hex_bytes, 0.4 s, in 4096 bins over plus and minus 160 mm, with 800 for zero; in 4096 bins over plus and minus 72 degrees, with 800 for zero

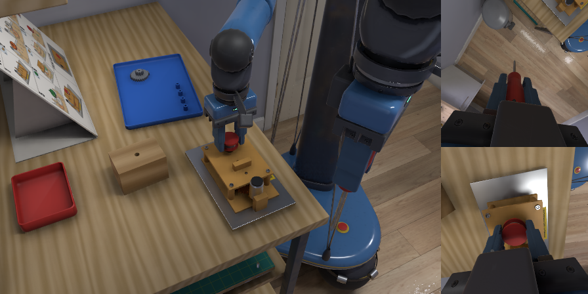R 20 637 642, 0 100 0, 89 0 45, 38. L 152 361 318, -4 100 -6, 57 7 82, 27. Base. Camera 723, 0 72 70, 100 0 0

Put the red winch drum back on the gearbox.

801800819800800800FFE800800800800800800FF1800800800
